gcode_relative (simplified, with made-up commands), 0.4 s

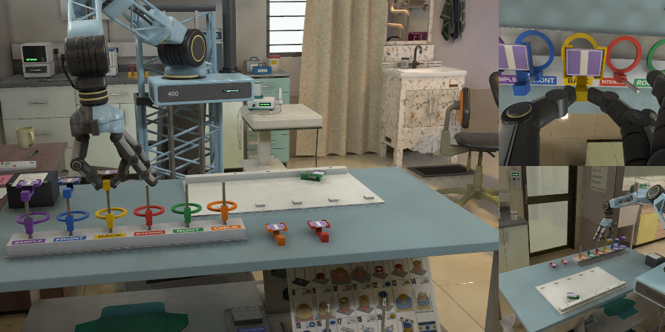R 841 -311 158, -5 7 -100, 11 99 6, 9, tips 0 -18 175, 30 94 176, 0 15 177, -30 102 174. Base. Camera 2092 -330 524, -93 26 -27, 27 96 -1

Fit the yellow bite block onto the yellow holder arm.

G91 G1 X0.4 Y0.8 Z-17.3 A0.0 B0.0 C0.0 S0.0
